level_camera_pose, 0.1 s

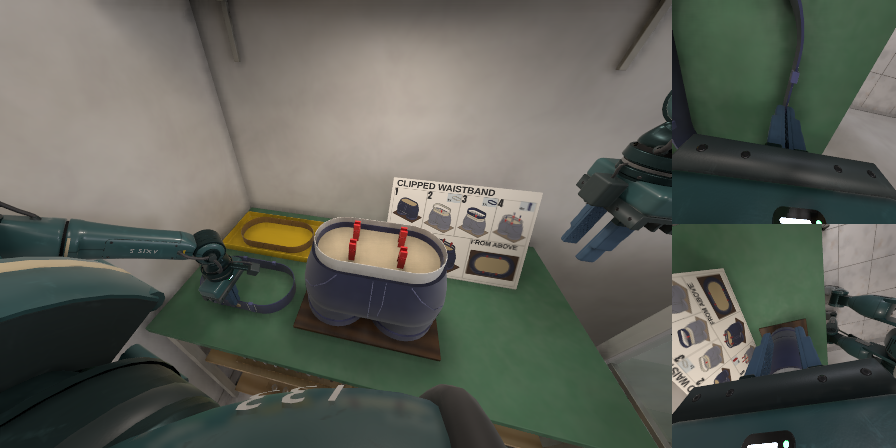R 388 253 251, -1 100 -1, -21 -1 -98, 32. L -285 565 345, -1 100 -1, -22 -1 -98, 1. Base. Head 25 40. Camera 610, 0 64 77, 100 0 0
R597563313499600499479499402032 L429641336499600499478499402001 B500500500 E500500

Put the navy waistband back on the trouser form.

L429640336499600499478499402000 E499500
